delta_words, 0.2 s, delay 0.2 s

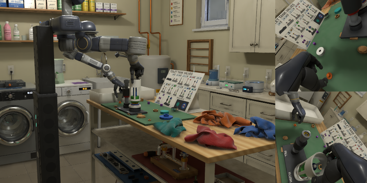R -17 225 1981, 0 100 0, 38 0 92, 46, tips 15 6 125, 15 88 126, 6 45 63, -10 43 56, -22 41 51. L -137 384 2323, 0 100 0, -97 0 22, 16, tips 15 -25 124, 15 -69 125, 6 -43 74, -10 -40 66, -22 -39 60. Base. Camera 451, 0 15 99, 100 0 0

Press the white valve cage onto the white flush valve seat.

R down 29 tipaway 0 close 15t503542493i504459492m500500500r500500500l501500501 L right 0 close 1t500500500i500500500m500500500r500500500l501500500
